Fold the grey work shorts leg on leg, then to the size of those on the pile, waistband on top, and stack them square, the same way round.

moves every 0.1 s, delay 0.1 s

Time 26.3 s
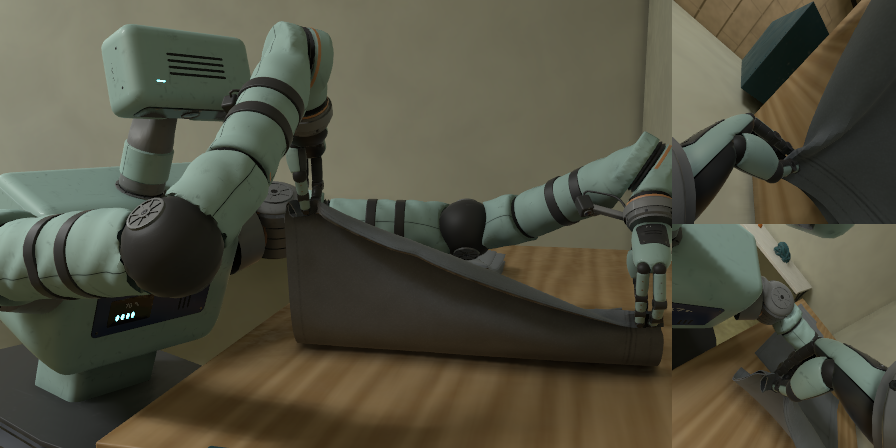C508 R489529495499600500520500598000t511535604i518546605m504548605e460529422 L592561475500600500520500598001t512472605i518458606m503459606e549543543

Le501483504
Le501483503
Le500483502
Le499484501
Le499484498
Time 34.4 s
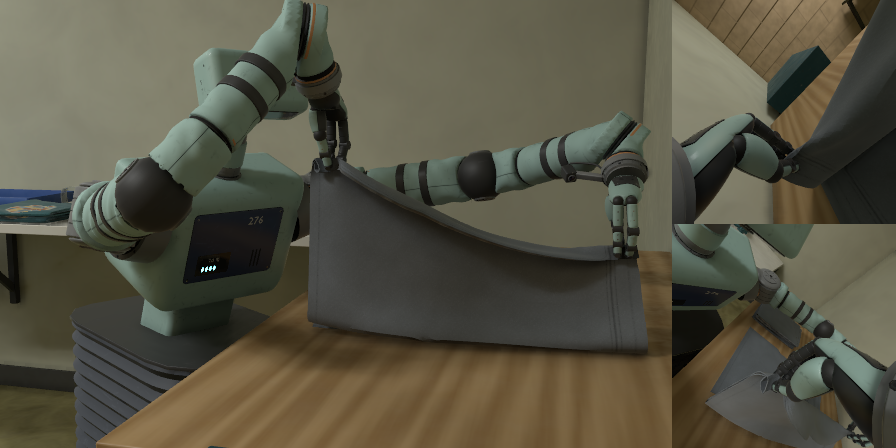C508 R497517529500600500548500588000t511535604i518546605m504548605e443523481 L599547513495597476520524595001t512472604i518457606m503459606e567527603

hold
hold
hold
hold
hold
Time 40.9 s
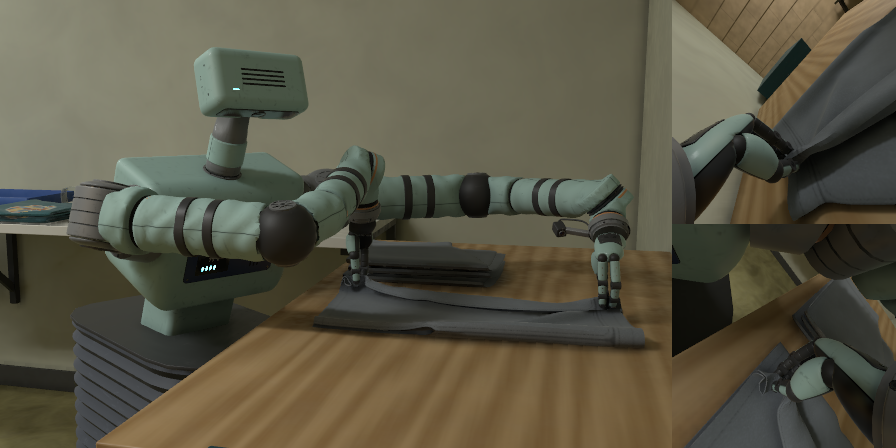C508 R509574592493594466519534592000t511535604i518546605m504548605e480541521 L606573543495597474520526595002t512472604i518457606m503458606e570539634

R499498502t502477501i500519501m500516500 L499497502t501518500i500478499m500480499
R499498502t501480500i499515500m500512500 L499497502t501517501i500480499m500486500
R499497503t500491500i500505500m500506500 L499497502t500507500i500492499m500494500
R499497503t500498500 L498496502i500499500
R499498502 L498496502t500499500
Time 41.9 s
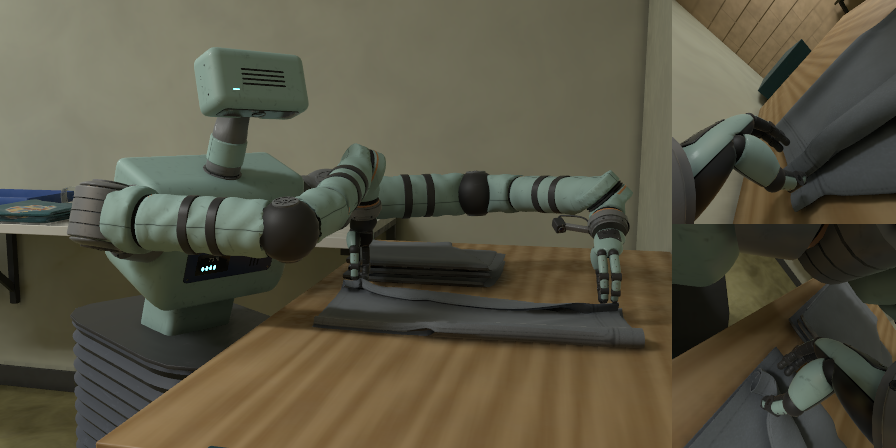C508 R510573594493594466519534592040t513513604i518566606m503566605e481540523 L606571545495597474520526595040t513487604i517434605m503434605e570538636

hold
hold
R499498500
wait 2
R498491499501500500500t500503500i500496500m500497500e499502498 L498492501501500500500t500497500i500503500m500502500
R498483497503500499500t500509500i500491500m500492500 L498485500502500499500t500492500i500508500m500508500
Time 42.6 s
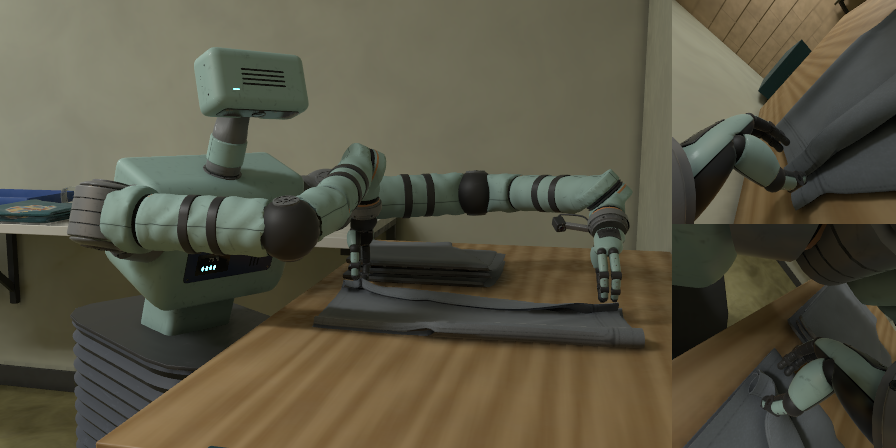C508 R510572595493594467519534592039t513513604i518565606m503565605e481540524 L606570546495597475520526595039t513486604i517435605m503434605e570538635

R499478494505500499500t500512500i500487500m500488500 L496481499503500499500t500488500i500511500m500512500
R500478490507500499500t500511500i500493500m500489500 L494481498504500499500t500489500i500511500m500512500
R502485485509500498500t500504500i500494499m500495500 L492488497506500499500t500496499i500503500m500501500
R505494480510500497500t500503500m500497500 L487495495507500499500t501485495i500510497m501504498
R511498474511500498500t500502499i499495499 L481498493508500498500t499498500i500502500m500503500
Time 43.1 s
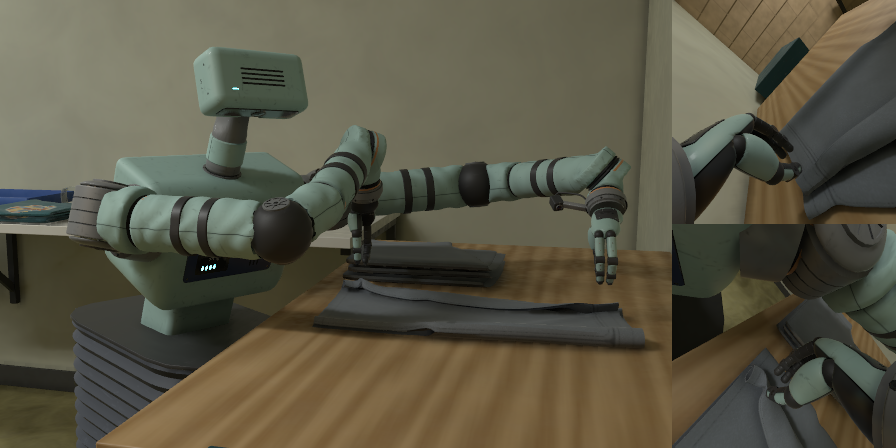C508 R511564589496598479520521596016t513525605i518553605m504553605e479540518 L604564545497598483520518596016t513475604i517446605m503445605e570534633

R516499469512500498500t501510497i499492498m500496499 L476498493508500498500t500493498i500506498m500504499
R519500466512500498500t500503500i500499500m500499500 L471498492508500498500t499506502i500498501m500499501
R520500466511500498500t500508498i500497499m500497499e487517483 L469499492508500498500t500498500i500502500m500501500
R521500467511500497500t499496501i500504501m500501500e488514486 L469500493508500499500t502487495i500508497m500505498
R521501470511500497500 L471500494508500499500t500499500i500499500m500501500
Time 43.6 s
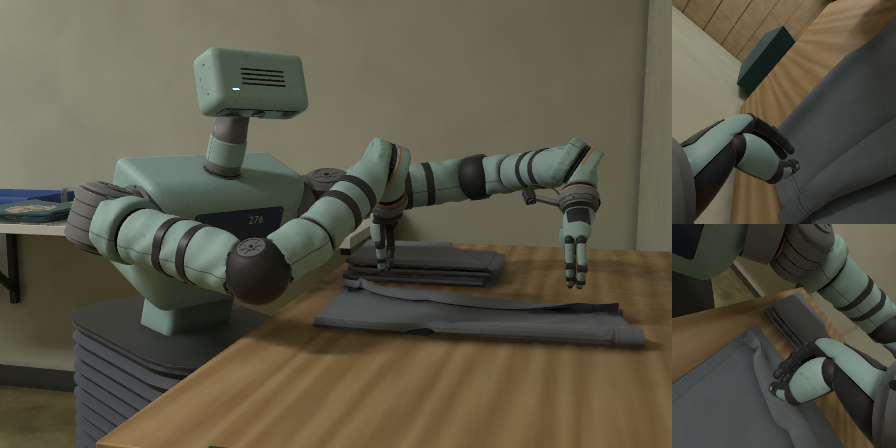C508 R521564572500600502520498598004t513533603i518548604m504550605e471552506 L590564541500600498520502598007t513469603i517452604m503448605e570530632

R518504476510500497500 L474503496508500499500t499507502i500495502m500499501
R515508480509500498500 L478507498508500499500t499509503
R512515485508500498500 L482515499507501499500
R510522489507500498500 L486521500506501499500
R507520493505501498500 L489519501505500499500
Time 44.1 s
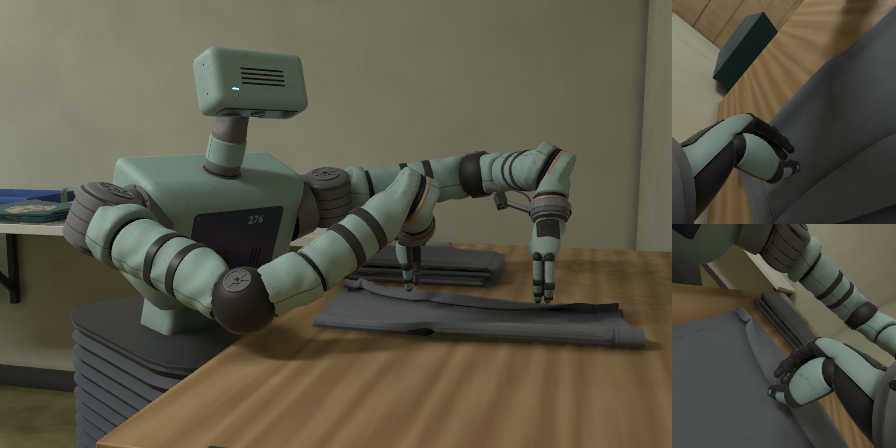C508 R531570561504598521519479596011t513527604i517551605m503551605e467562504 L578570540503599512520487597011t513472604i518449606m503449605e570528628

R504514496504501499500 L492514501503500499500
R499499499500500500500 L500496500499500500500
hold
hold
hold
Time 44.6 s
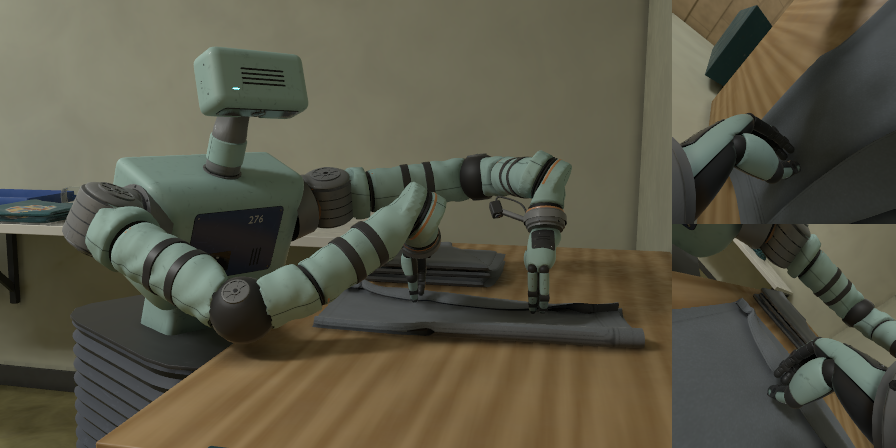C508 R532573560504597523519477595011t513527604i517551605m503551605e466565505 L577573540503599514520485597011t513473604i518449606m503449605e570530628

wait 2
R498498501e498486490
Re496471481
R498497500e496463480
Re496461484
Re497461488
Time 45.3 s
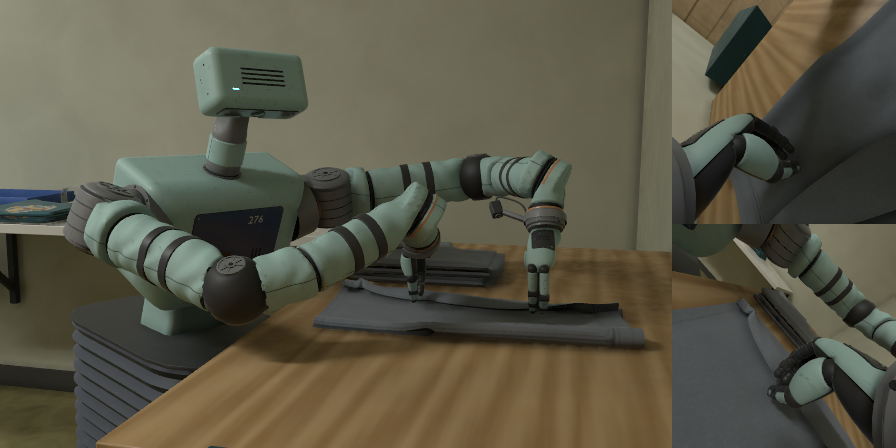C508 R532573560504597523519477595012t513527604i517551605m503551605e465555499 L577573540503599514520485597011t513473604i518449606m503449605e570530628

Re498461493
Re499468497
hold
hold
hold
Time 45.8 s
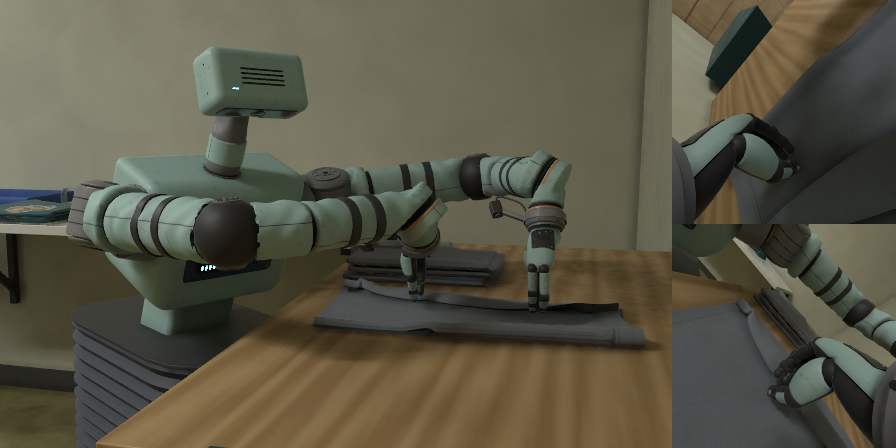C508 R532573560504597523519477595012t513527604i517551605m503551605e464537495 L577573540503599514520485597011t513473604i518449606m503449605e570530628

R499500500499500500500 L498500500
R499503501497500500500 L498502501499500500500
R498505502495500501500e504503504 L498503502
R499505502493500501500e505503506 L499504503498500501500
R499503503493500501500 L499503503497500501500
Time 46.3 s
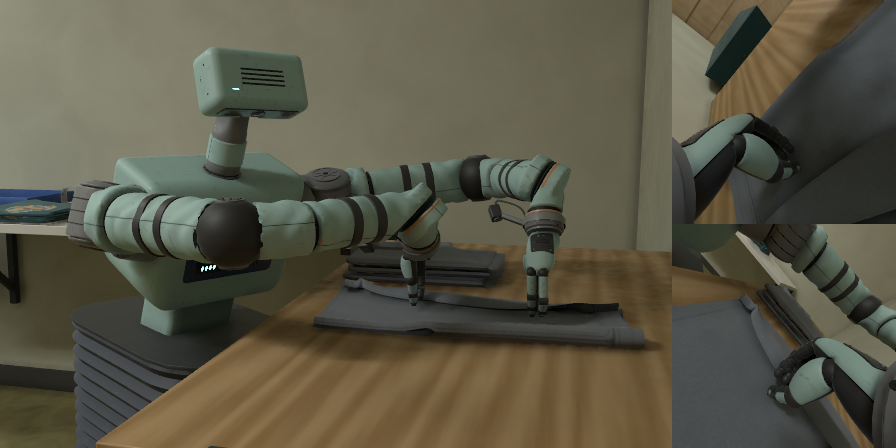C508 R532575561503598517520482596012t513527604i517551605m503551605e464537495 L577575540503599513520486597011t513473604i518449606m503449605e570530629

R499501506494500501500 L498501505
R500500510 L499500509499500500500
R502499514 L501499514
R503499520 L502499519
R503498523 L504498523
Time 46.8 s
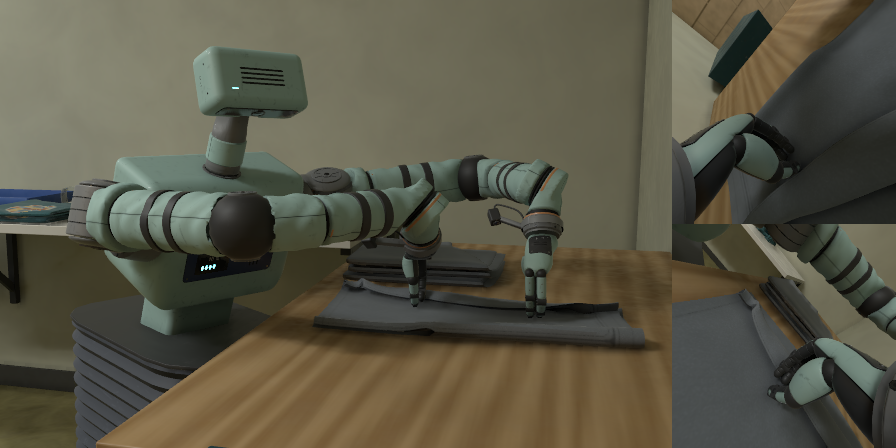C508 R533576566502599510520489597012t513527604i517551605m503551605e468535500 L578576546502599510520489597011t513473604i518449606m503449605e570531634

R503498525 L504498525
R503499525 L504498524
R503498523 L503498522
R502498520 L503498520
R502498519 L503498519
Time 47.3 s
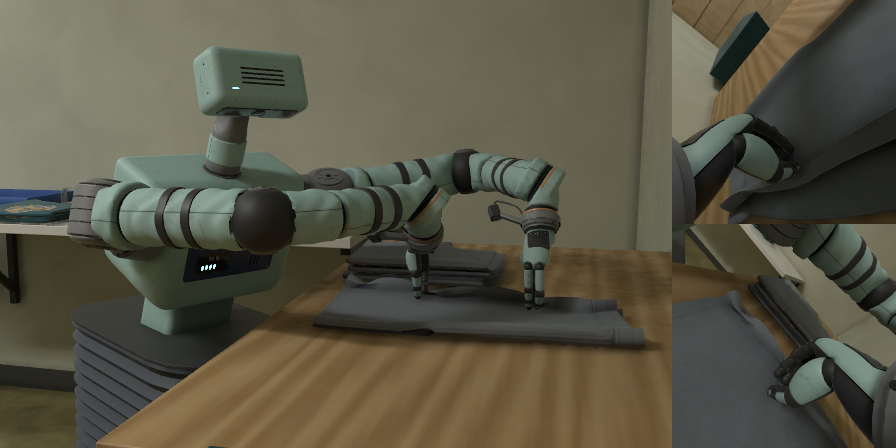C508 R536576580502599510520489597011t513527604i517551605m503551605e474535509 L581576559502599510520490597011t513473604i518449606m503449605e566528648

R502497519 L502497518
R502496518 L502496518
R502496517e507496514 L502496517
R501497516 L502497516
R501497513 L501497514
